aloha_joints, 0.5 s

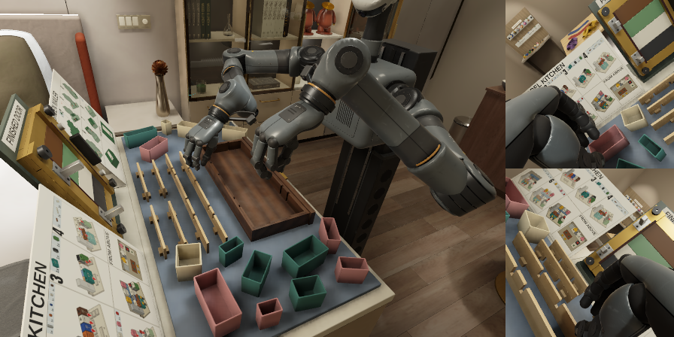R joints 69 54 -74 117 36 -61 64, 599 -9 137, 20 1 -98, 89 43 18, 16, tips 17 31 123, 25 63 124, 6 63 124, -13 40 67. L joints 40 71 -7 120 68 -97 41, 553 302 310, 0 0 -100, -100 0 0, 15, tips 17 -31 123, 25 -63 124, 6 -63 125, -13 -41 66. Torso joints 663. Base. Camera 826 705 632, -41 -72 -56, -89 45 7
[0.697, 1.244, -0.116, 2.099, 1.192, -1.694, 0.724, 0.16, 0.017, -0.031, 0.123, 0.025, -0.063, 0.124, 0.006, -0.063, 0.125, -0.013, -0.041, 0.066, 1.213, 0.946, -1.285, 2.046, 0.632, -1.068, 1.124, 0.16, 0.017, 0.031, 0.123, 0.025, 0.063, 0.124, 0.006, 0.063, 0.124, -0.013, 0.040, 0.067, 0.663, 0.000, 0.000, 0.000]

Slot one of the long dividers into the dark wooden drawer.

[0.700, 1.244, -0.116, 2.098, 1.194, -1.696, 0.724, 0.17, 0.017, -0.031, 0.123, 0.025, -0.063, 0.125, 0.006, -0.063, 0.125, -0.013, -0.040, 0.066, 1.210, 0.789, -1.313, 1.912, 0.651, -1.299, 1.438, 0.17, 0.017, 0.031, 0.123, 0.025, 0.063, 0.125, 0.006, 0.063, 0.124, -0.013, 0.041, 0.067, 0.662, 0.000, 0.000, 0.000]
